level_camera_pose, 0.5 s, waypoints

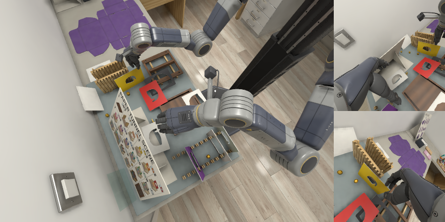R -163 651 467, 12 98 -14, -71 18 68, 15, tips 15 32 124, 24 62 125, 6 62 125, -10 40 66, -21 39 60. L 25 517 161, -4 97 23, 99 1 14, 96, tips 15 12 123, 21 -106 124, 4 -106 125, -13 -107 122, -28 -104 102. Base. Camera 813, -1 94 33, 100 1 0
R459663367512598486429518568015t500500500i500500500m500500500r500500500l500500500 L506629290496597523599501514096t500500500i500500500m500500500r500500500l500500500 B500500500

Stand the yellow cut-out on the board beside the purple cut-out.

R454667371512598483447521582015
